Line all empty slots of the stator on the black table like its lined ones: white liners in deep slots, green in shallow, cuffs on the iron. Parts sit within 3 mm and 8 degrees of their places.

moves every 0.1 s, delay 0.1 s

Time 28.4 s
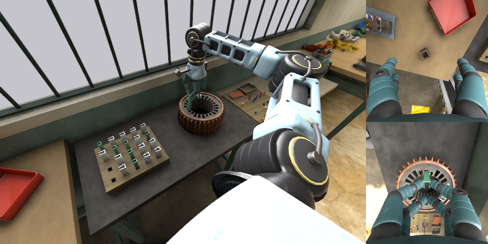C546 R511599387498600502445497583009t519487631i519512631m481506630r481495630e570551336 L365577249500600500566500575112t519566631i519434631m481434631r481566631e393534178 E451546

hold
hold
R501502499499501499500
R501504499
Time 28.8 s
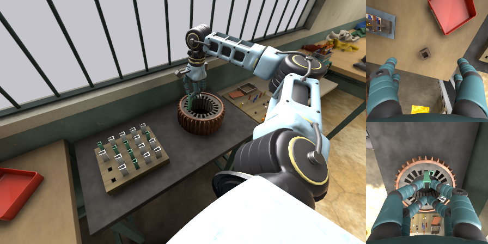C546 R511599387498600503444497583009t519487631i519512631m481506630r481495630e571552335 L365578249500600500566500575112t519566631i519434631m481434631r481566631e393534178 E451546

R501505499498501499500
R500505499
R500505498
R500505498
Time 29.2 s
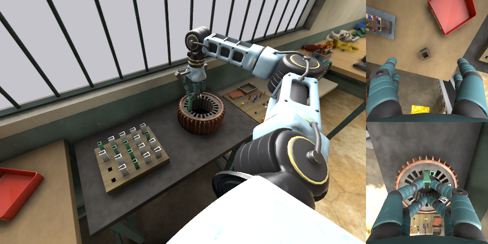C546 R512601387499600501445499584009t519487631i519512631m481506630r481495630e570551336 L365578249500600500566500575112t519566631i519434631m481434631r481566631e393534178 E451546

R501505498
R501505499
hold
R500502499
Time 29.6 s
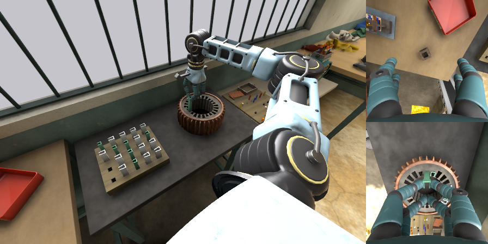C546 R512603387499600501445499584009t519487631i519512631m481506630r481495630e570552336 L365578249500600500566500575112t519566631i519434631m481434631r481566631e393534178 E451546

hold
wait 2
R501503499
R501508499
R501517499
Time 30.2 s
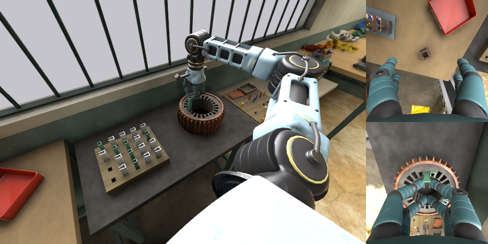C546 R512604387499600501445499584009t519487631i519512630m481506630r481495630e570552336 L365578249500600500566500575112t519566631i519434631m481434631r481566631e393534178 E451546

R501525499
R501531499
R501532499
R501527499
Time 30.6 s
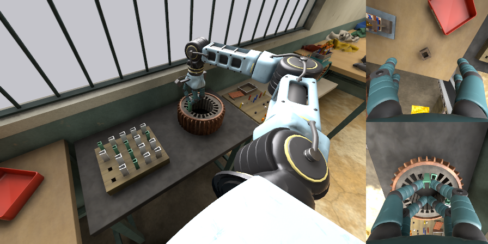C546 R512610387499600501445499584009t519487631i519512630m481506630r481495630e570553336 L365578249500600500566500575112t519566631i519434631m481434631r481566631e393534179 E451546

R501520499
hold
hold
hold
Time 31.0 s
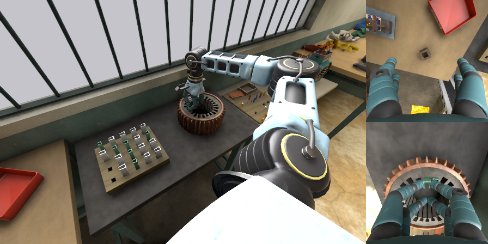C546 R512617387499600501445499584009t519487631i519512630m481506630r481495630e570554336 L365578249500600500566500575112t519566631i519434631m481434631r481566631e393534178 E451546

hold
Rt500506498i500489496m500491496r500510496
Rt500502500i500496499m500497499r500503499
R501501499t500499500i500501500m500501500r500499500
Rt500497500i500503500m500503500r500497500
Rt500495500i500505500m500505500r500495500
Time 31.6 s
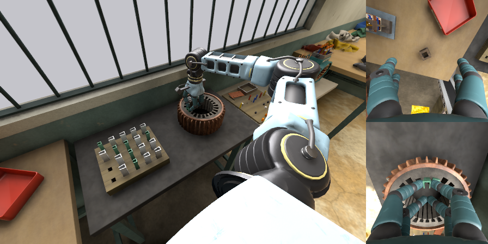C546 R512618387499600501445499584012t519486631i519514631m481507631r481493631e570554336 L365578249500600500566500575112t519566631i519434631m481434631r481566631e393534178 E451546

Rt500492500i500508500m500511500r500489500
R500499499t500496500i500505500r500489500
Rt500499500i500502500m500508500
R500497499
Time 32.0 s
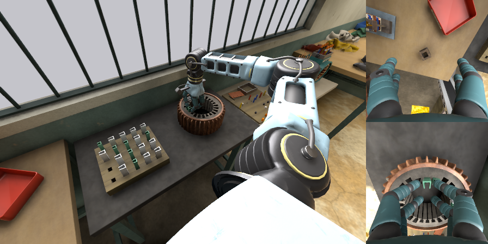C546 R512618387499600501445499584025t519480631i519520631m481517631r481483631e570554336 L365577249500600500566500575112t519566631i519434631m481434631r481566631e393534178 E451546

R500489499
R501481498500500499500
R502481493497500498500
R503487488495500496500
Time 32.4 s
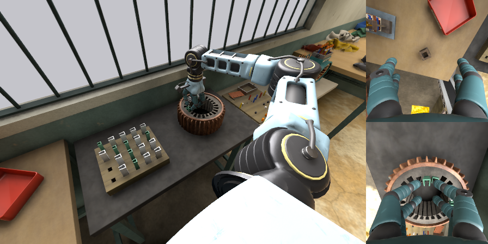C546 R512614386499600501445499584023t519480631i519520631m481519631r481481631e570553336 L365577249500600500566500575112t519566631i519434631m481434631r481566631e393534178 E451546

R503494487493500495500
R503500488494500496500
R502508492496500497500
R501514495
